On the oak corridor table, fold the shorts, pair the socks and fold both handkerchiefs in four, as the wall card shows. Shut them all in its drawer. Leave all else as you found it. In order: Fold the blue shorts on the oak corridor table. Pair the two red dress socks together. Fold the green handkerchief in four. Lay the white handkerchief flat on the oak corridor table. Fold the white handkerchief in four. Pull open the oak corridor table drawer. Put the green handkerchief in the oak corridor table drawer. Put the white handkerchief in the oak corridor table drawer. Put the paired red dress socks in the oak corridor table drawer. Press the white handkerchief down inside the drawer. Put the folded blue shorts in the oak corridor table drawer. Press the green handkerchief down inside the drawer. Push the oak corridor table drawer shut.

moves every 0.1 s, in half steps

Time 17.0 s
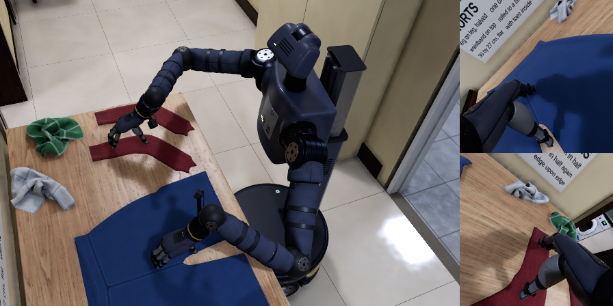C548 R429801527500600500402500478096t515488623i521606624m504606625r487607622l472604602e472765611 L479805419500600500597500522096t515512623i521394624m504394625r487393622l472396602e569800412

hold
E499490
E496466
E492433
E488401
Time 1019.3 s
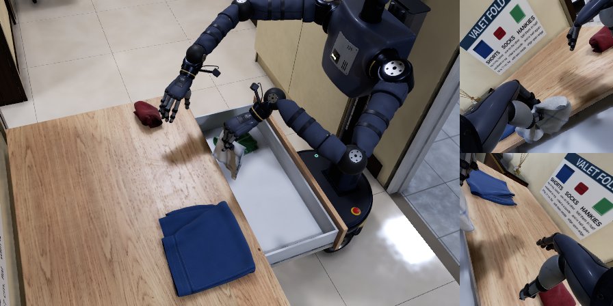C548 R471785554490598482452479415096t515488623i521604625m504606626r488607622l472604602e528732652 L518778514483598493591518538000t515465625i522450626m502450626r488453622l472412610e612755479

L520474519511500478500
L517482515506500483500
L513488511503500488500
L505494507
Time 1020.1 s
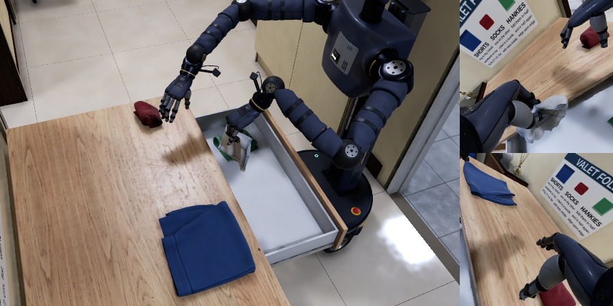C548 R471785554490598482452479415096t515488623i521604625m504606626r488607622l472604602e528732652 L523774518497600499592503538000t516465625i522450626m502450626r488453622l472412610e607752480

hold
hold
hold
hold
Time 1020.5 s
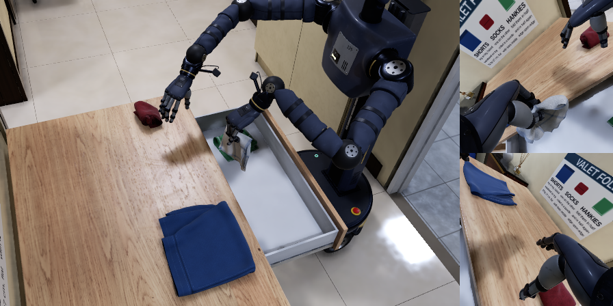C548 R471785554490598482452479415096t515488623i521604625m504606626r488607622l472604602e528732652 L523774518497600499592503538000t516465625i522450626m502450626r488453622l472412610e607752480

hold
hold
hold
hold
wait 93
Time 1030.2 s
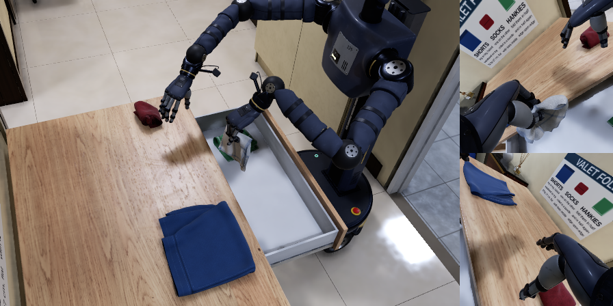C548 R471785554490598482452479415096t515488623i521604625m504606626r488607622l472604602e528732652 L523774518497600499592503538000t516465625i522450626m502450626r488453622l472412610e607752480

L516500512503500495500
L534500526506500487500
L550500540507500481500e492496503
L558502546509500478500e491496505
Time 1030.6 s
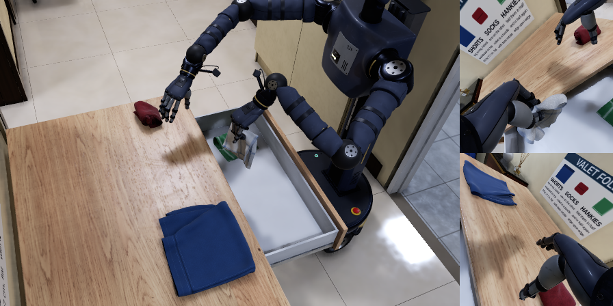C548 R471785554490598482452479415096t515488623i521604625m504606626r488607622l472604602e528732652 L529774523505600502592495538000t516465625i522450626m502450626r488453622l472412610e607752480

L563502549510500476500e489500508
L564504547510500476500e492492503
L567506546510500474500e495478493
L568506542510500474500e497466488
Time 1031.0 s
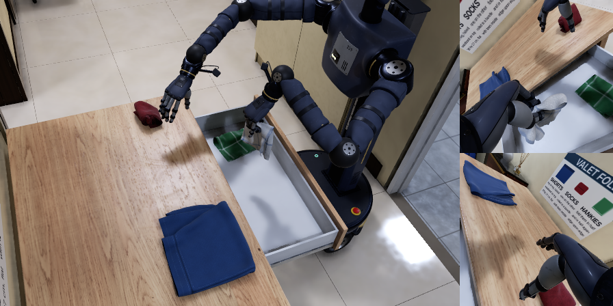C548 R471785554490598482452479415096t515488623i521604625m504606626r488607622l472604602e528732652 L544775533522597509590476537000t516465625i522450626m502450626r488453622l472412610e605750480

L567508541510500474500e500466487
L567508540511500472500e499464488
L569510540511500472500e498464490
L569512540511500472500e502466487
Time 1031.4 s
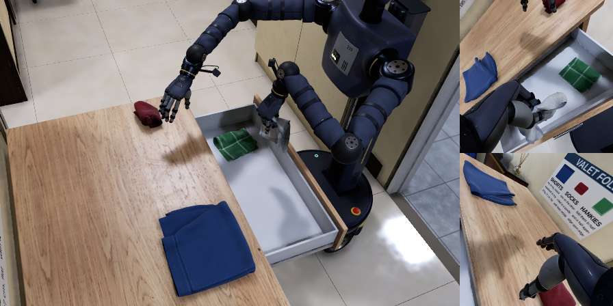C548 R471785554490598482452479415096t515488623i521604625m504606626r488607622l472604602e528732652 L559777542540590516583457535000t516465625i522450626m502450626r488453622l472412610e605742478

L570514539512500475500e503466490
L573514538511500478500e504478493
L577514538509500482500
L578516536506500483500
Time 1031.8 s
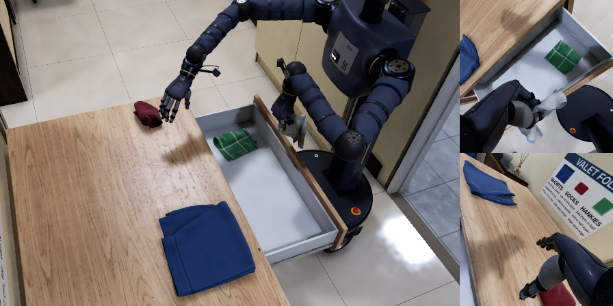C548 R471785554490598482452479415096t515488623i521604625m504606626r488607622l472604602e528732652 L575779550553582522576442531000t516465625i522450626m502451626r488453622l472412610e606738477

L566524530505500485500
L550532525505500489500
L536546518
L526556510
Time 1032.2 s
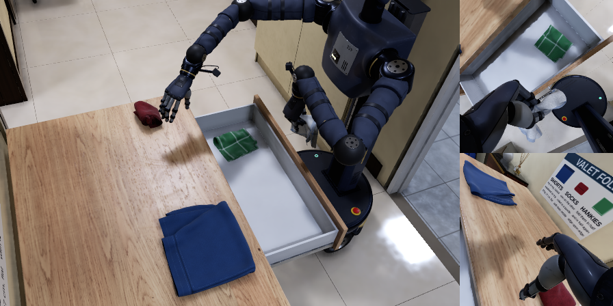C548 R471785554490598482452479415096t515488623i521604625m504606626r488607622l472604602e528732652 L587786556559577525571436529000t516465625i522450626m502451626r488453622l472412610e607744477

L515552505
L507540504
L502522501
hold
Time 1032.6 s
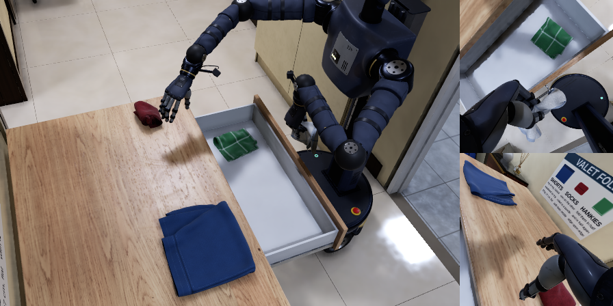C548 R471785554490598482452479415096t515488623i521604625m504606626r488607622l472604602e528732652 L589795557559577525571436529000t516465625i522450626m502451626r488453622l472412610e609749477

hold
hold
hold
hold
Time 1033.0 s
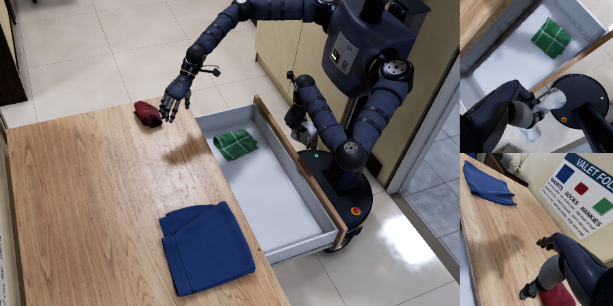C548 R471785554490598482452479415096t515488623i521604625m504606626r488607622l472604602e528732652 L589795557559577525571436529000t516465625i522450626m502451626r488453622l472412610e609749477

hold
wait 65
R512500512503498499500 L482512491
R524500525504496497500 L460526483
R532500535506496496500 L441538476
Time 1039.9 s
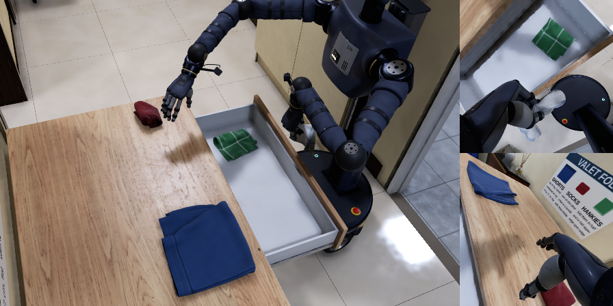C548 R474785557490598483453480414096t515488623i521604625m504606626r488607622l472604602e528731655 L585797555560576525571436529000t516465625i522450626m502451626r488453622l472412610e610750477

R538502541506496496500e506484547 L430546470
R544504542509494495500e508482548 L425552468
R547506541509494495500e509488546 L426556469
R546506538509494495500e508492539 L435566473
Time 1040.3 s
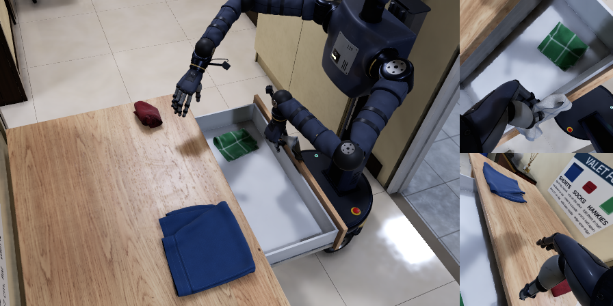C548 R483786566493599488456487411096t515488623i521604625m504606626r488607622l472604602e529728664 L570808549560576525570435529000t516465625i522450626m502451626r488453622l472412610e608752480

R545504535507492495500e507492535 L444574477
R548508534506492496500 L453582482
R548512534506492496500 L458586482e489526523
R548516534506492496500 L458586482
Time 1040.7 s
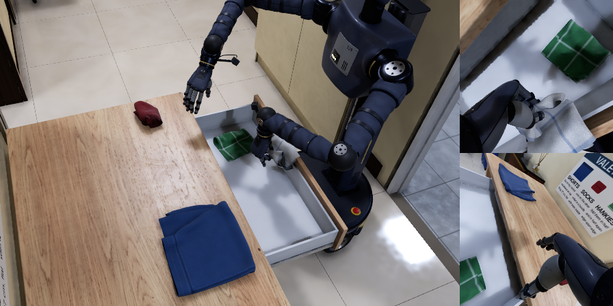C548 R493788573496600493460492409096t515488623i521604625m504606626r488607622l472604602e531727673 L559825544560576525570435529000t516465625i522450626m502451626r488453622l472412610e606758484

R547518532506492496500 L452582481498500504500
R548522530506490496500 L443572476497500505500
R548524530506490496500 L435558473497498510500
R545524526505492498500 L431538473497498512500
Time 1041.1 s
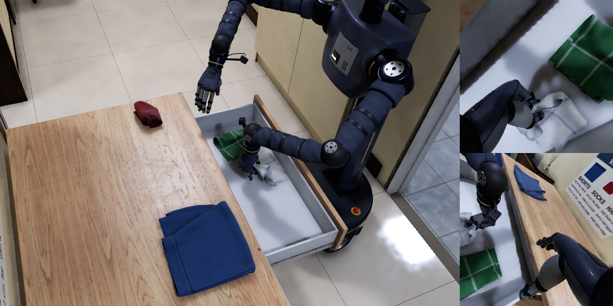C548 R503792580499600497466497406096t515488623i521604625m504606626r488607622l472604602e534728679 L547841539558578524572437530000t516465625i522449626m502450626r488453622l472412610e602763492

R539522521505494498500 L436522476496500509500
R530516517504496497500 L448508479496500507500
R522512511503496499500 L463504484497500505500
R511506505 L479500492
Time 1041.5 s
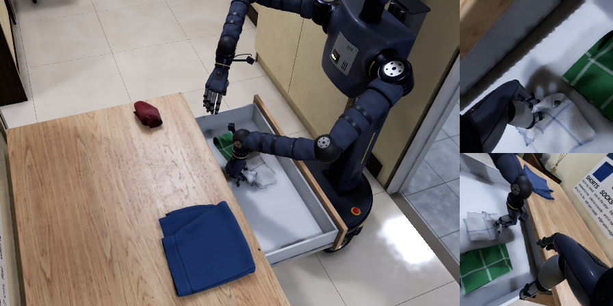C548 R510796584500600500470499405096t515488623i521604625m504606626r488607622l472604602e536729683 L536844534554581522575442531000t516465625i522449626m502450626r488453622l472412610e597764497

hold
L500500500499500502500
hold
hold
